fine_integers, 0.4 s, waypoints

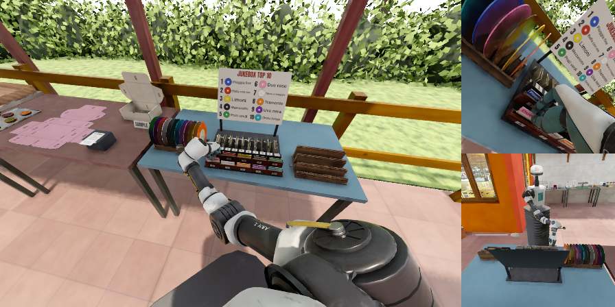R 618 -272 74, -2 -18 -98, 72 -69 12, 0, tips 15 40 125, 23 52 126, 6 53 125, -10 43 56, -22 42 50. Base. Head -32 43. Camera 78 -46 680, 60 -38 -70, -52 -85 2
61828,-27191,7429,27397,11582,-1305,0,1504,3965,12455,2298,5168,12574,607,5263,12519,-1004,4287,5571,-2199,4214,5050,0,0,0,-5498,7513

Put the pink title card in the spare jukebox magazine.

62087,-27102,6453,27463,11722,-918,0,1890,5075,12110,2115,4342,12254,614,4798,12216,-1017,4313,5562,-2161,4214,5042,-1,3,6,-5497,7509
